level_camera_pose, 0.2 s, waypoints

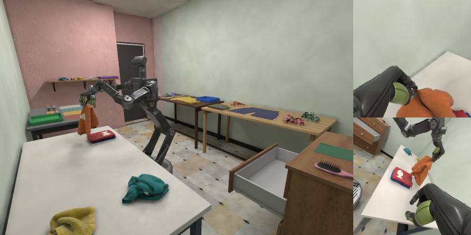R -872 364 1775, 5 99 -16, 37 -17 -91, 9, tips 15 30 124, 15 64 125, 7 43 74, -10 40 66, -22 39 59. L -770 268 1394, -21 96 -17, 77 27 58, 0, tips 13 -40 124, 21 -51 126, 1 -51 125, -13 -47 122, -27 -49 110. Base. Camera 1370, -1 27 96, 100 2 0
R282591694505599484537483409009t500500500i500500500m500500500r500500500l500500500 L307567599479596483577527558000t500500500i500500500m500500500r500500500l500500500 B500500500

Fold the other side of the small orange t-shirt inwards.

R282591693505599484537483409009i500501500 L308567598479596483577527558000t507464479i498523489m503510494 B500501500
